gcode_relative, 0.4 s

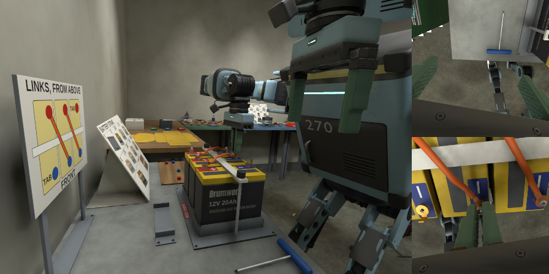R 371 -160 197, 0 1 -100, -3 -100 -1, 8. L 471 176 334, -1 0 -100, -34 -94 0, 110. Base. Camera 751 364 352, -44 -88 -19, -90 44 5

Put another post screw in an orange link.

T1 G91 G1 X0.1 Y-0.1 Z-8.8 A0.0 B0.0 C0.0 S0.4
